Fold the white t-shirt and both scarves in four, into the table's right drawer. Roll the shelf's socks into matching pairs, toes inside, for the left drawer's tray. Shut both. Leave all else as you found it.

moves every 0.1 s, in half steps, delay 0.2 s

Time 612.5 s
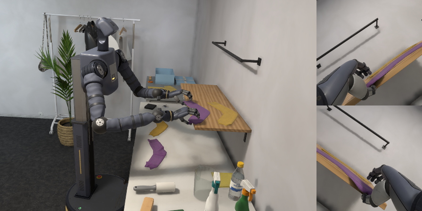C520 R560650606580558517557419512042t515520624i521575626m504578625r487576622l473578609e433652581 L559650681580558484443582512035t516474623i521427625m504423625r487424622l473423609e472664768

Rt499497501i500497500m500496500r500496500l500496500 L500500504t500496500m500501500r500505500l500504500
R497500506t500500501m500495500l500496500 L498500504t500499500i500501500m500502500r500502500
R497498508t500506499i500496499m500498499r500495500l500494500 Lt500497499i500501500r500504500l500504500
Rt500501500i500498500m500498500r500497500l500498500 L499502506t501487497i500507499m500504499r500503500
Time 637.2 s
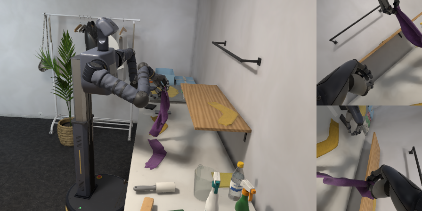C520 R518635689557576471545500589000t514550620i522556625m503556625r487551622l473553609e485624613 L512670753562577485425564518008t515462623i521441625m504438625r487440622l472438609e447599830

R502508542 L529478529502496502500t501491497i499505499m500503499
R500508536 L524482524502496502500t500497500i500505500m500505500r500505500l500505500
R501508526 L516488518500496502500t499500502i500503501r500506500l500506500
R502508518 L511494513500496502500t499503502i500502501
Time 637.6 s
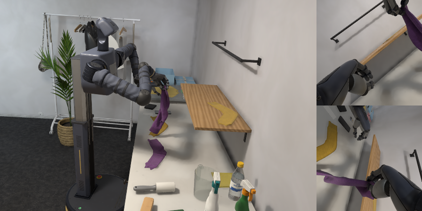C520 R518636697558576471545500589000t514550620i522556625m503556625r487551622l473553609e487624621 L518664758560579488423562517000t516457622i521444624m504442624r487444622l472442609e448590829

Lt499499501i500505500m500505500
R501504506 L501502508t500496500i500506500m500505500
R502506504 Lt500497499i500502499m500501499
Lt502485495i499508497m500504498
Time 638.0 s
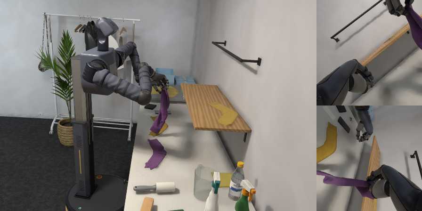C520 R518637699558576471545500589000t514550620i522556625m503556625r487551622l473553609e487625623 L520663759559580489422560516000t515459625i521447626m504447625r487449622l472447609e448589829

Lt503473488i499515493m501507497
Lt502481493i499511496m501505499
Lt501492498i499507498m500502500
Lt501500500i497503499m499500500
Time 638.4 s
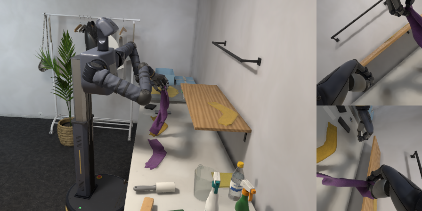C520 R518637699558576471545500589000t514550620i522556625m503556625r487551622l473553609e487625623 L520663759560580489422561516000t515453623i524448626m504449625r487449622l472447609e448589829

Lt500500499i499503499
hold
Lt501497499m501501500
Li500503499
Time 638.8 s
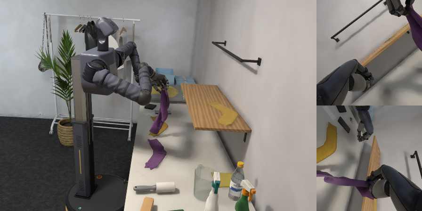C520 R518637699558576471545500589000t514550620i522556625m503556625r487551622l473553609e487625623 L520663759560580489422561516000t514457624i521447626m503449625r487449622l472447609e448589829

hold
hold
hold
hold
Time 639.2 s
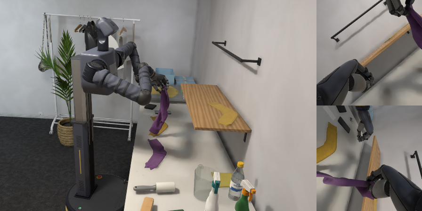C520 R518637699558576471545500589000t514550620i522556625m503556625r487551622l473553609e487625623 L520663759560580489422561516000t515457624i522448626m504449625r487449622l472447609e448589829

hold
hold
hold
hold
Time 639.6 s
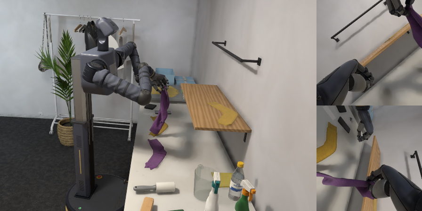C520 R518637699558576471545500589000t514550620i522556625m503556625r487551622l473553609e487625623 L520663759560580489422561516000t515457624i522448626m504449625r487449622l472447609e448589829

hold
hold
Lt500497498
hold
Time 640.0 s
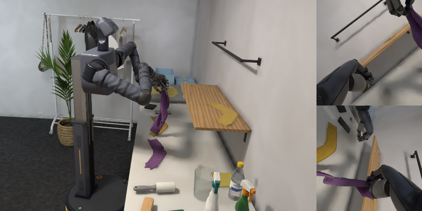C520 R518637699558576471545500589000t514550620i522556625m503556625r487551622l473553609e487625623 L520663759560580489422561516000t515457624i522448626m504449625r487449622l472447609e448589829

hold
Lt500497499
hold
hold
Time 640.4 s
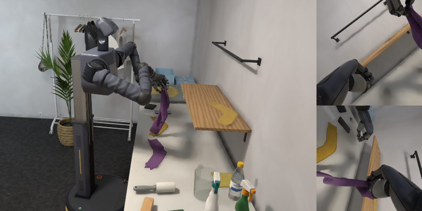C520 R518637699558576471545500589000t514550620i522556625m503556625r487551622l473553609e487625623 L520663759560580489422561516000t514457623i522448626m504450625r487449622l472447609e448589829

hold
hold
R502508496 L501500506
R503512490 L505498507
R503516486 L508496505
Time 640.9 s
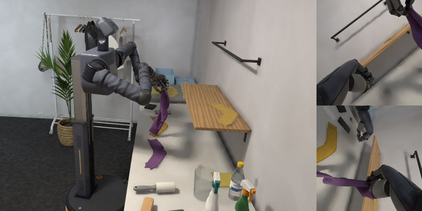C520 R518638699558576471545500589000t514550620i522556625m503556625r487551622l473553609e487625622 L520663759560580489422561516000t514457623i522448626m504450625r487449622l473447609e448588829

R503516486 L508496505
R501516486 L508494505
R501516488 L510494505
R501518486 L510494505
